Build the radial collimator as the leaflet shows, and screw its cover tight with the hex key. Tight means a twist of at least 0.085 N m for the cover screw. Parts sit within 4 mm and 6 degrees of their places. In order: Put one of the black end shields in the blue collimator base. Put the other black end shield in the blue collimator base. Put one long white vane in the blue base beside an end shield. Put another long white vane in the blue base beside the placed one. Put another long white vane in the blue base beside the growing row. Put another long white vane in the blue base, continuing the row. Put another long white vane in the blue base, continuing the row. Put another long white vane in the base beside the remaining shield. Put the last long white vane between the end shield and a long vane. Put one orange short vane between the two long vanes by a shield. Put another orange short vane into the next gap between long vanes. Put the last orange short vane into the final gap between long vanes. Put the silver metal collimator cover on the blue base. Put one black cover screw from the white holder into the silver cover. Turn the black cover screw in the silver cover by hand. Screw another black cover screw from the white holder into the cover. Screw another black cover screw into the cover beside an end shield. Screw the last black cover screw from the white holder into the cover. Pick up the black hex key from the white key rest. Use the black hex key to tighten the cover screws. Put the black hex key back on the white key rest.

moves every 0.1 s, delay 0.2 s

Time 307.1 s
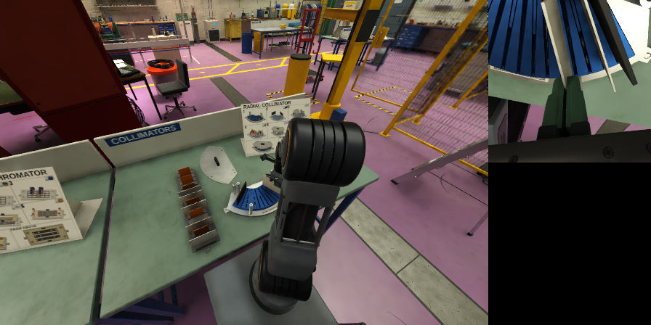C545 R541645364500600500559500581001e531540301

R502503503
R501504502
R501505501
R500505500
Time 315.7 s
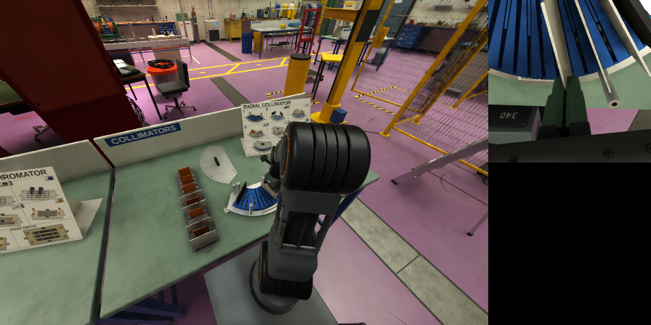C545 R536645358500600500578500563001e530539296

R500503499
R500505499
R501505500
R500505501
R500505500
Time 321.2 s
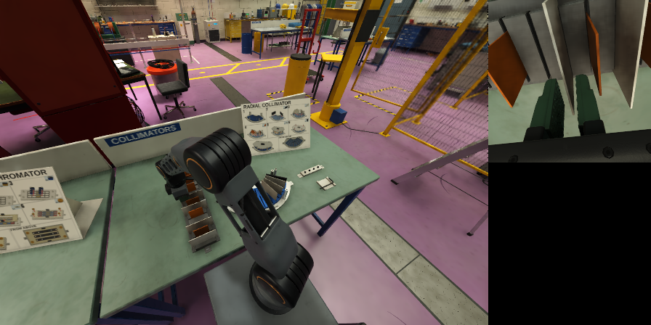C545 R438652351500600499543499410011e491552309

hold
hold
R500497500
R500485500
R500471501
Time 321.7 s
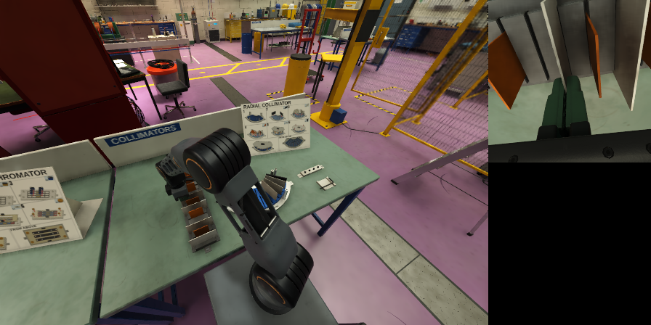C545 R438652351500600499543500410001e492552308

R501458500
R504452500500499499500
R518459500500491499500
R534472501500483500500
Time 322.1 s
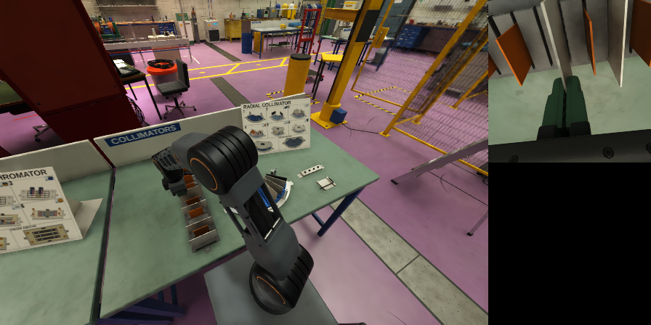C545 R439638351500600500543500410001e498547304

R548486502500476500500
R556494501500472499500
R559497501500470499500
R560497501500470499500
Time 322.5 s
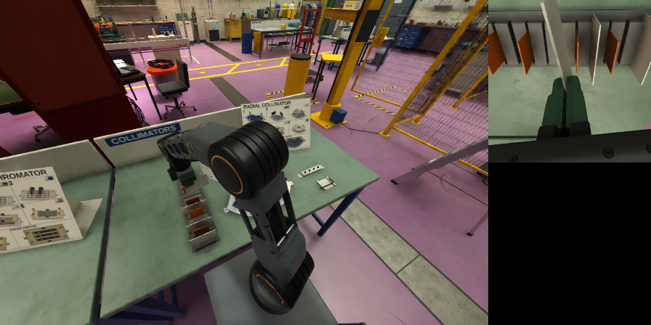C545 R455628352500600500567500425001e511541297

R561497501500470499500
R561497501500470499500
R561497501500470499500
R560497501500470499500
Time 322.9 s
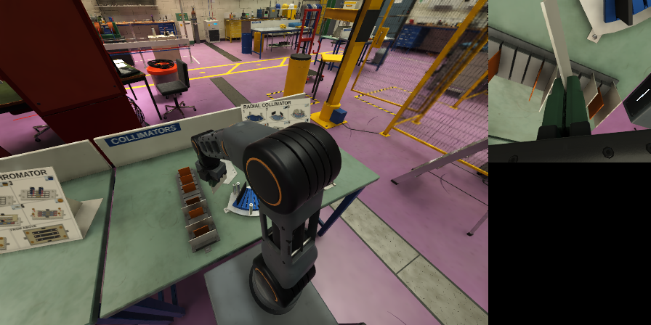C545 R480626352500600500592500462001e523537288

R560497501500470499500
R561497501500469499500
R560498501500470499500
R556500501500472498500
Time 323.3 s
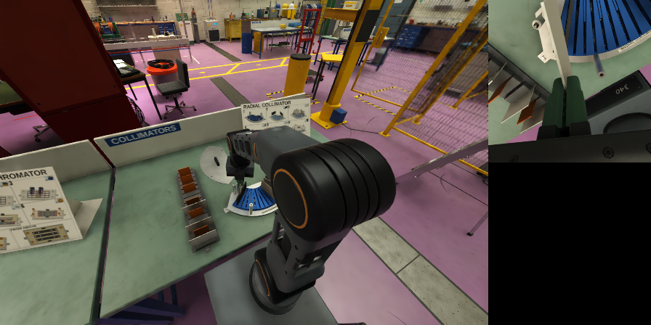C545 R506625353499600500600501506001e528537279

R541512500500479498500
R525526500500488499500
R511535501500494499500
R503537501
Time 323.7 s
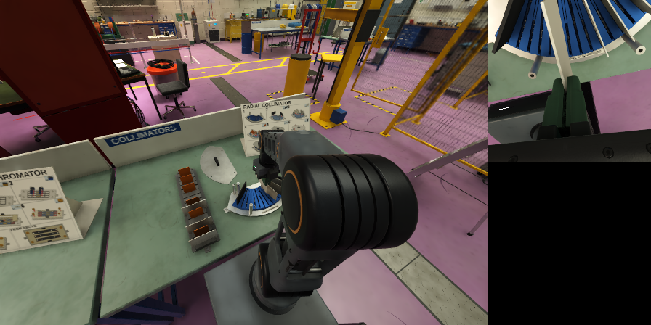C545 R527628353499600500592501540001e528537280

R500534500
R500527500
R500515499
R500505500
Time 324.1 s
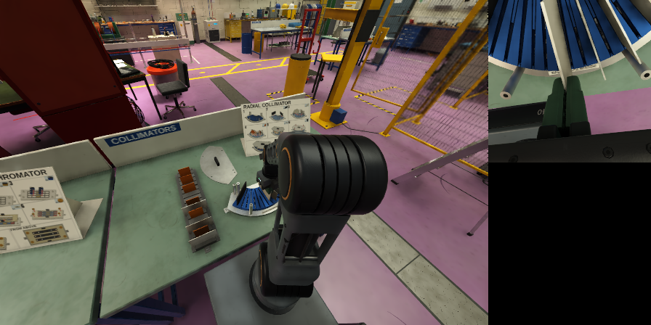C545 R528643353500600500590500543001e528537290

hold
hold
hold
R500502500
R501504500
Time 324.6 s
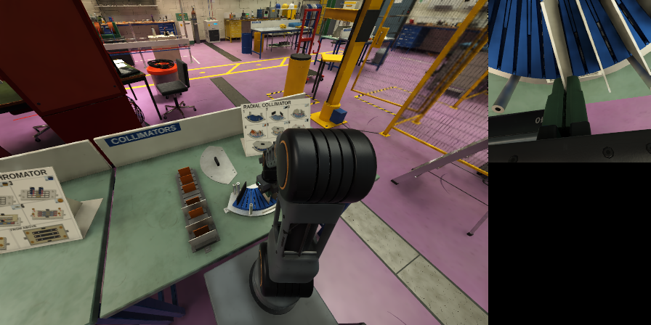C545 R528645353500600500590500543001e528538291

R501505500499500501500
R500505500
R500506500
R500506499
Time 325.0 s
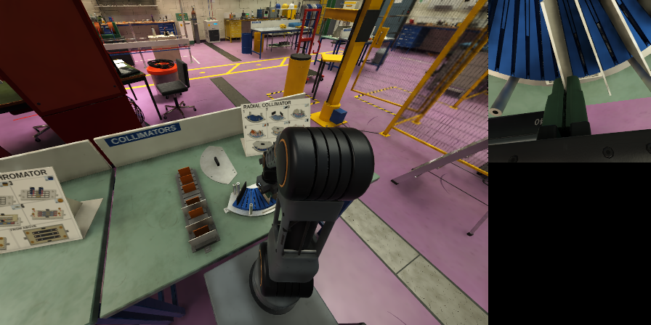C545 R529647353499600499590501543001e528538293

R500505499
R500505500
R500505500
R500505500
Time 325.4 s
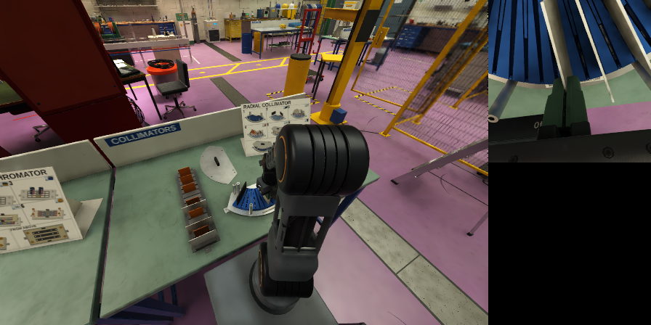C545 R529649353499600499590501543001e528538295

hold
hold
R500500500
hold
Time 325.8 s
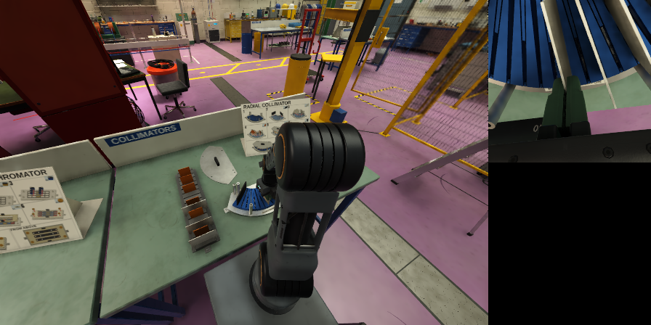C545 R529651353499600499590501543001e528539296

hold
hold
hold
hold
R500500500500500500510
R500500500500500500508
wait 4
R500495500
